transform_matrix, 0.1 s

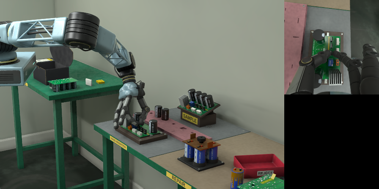R 650 -74 68, 19 -48 -86, -88 -46 7, 3, tips 0 -14 176, 30 104 173, 0 12 177, -30 96 175. Base. Camera 536 -2034 748, 6 96 -27, 100 -7 0
matrix: 0.431 -0.883 0.186 0.650 -0.744 -0.465 -0.480 -0.074 0.510 0.069 -0.857 0.068; gripper: 0.003; thumb: 0.000 -0.014 0.176; index: 0.030 0.104 0.173; middle: 0.000 0.012 0.177; ring: -0.030 0.096 0.175
base: 0.000 0.000 0.000

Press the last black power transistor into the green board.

matrix: 0.455 -0.852 0.261 0.651 -0.678 -0.521 -0.518 -0.071 0.577 0.059 -0.815 0.097; gripper: 0.009; thumb: 0.000 -0.016 0.176; index: 0.030 0.117 0.164; middle: 0.000 0.014 0.178; ring: -0.030 0.112 0.166
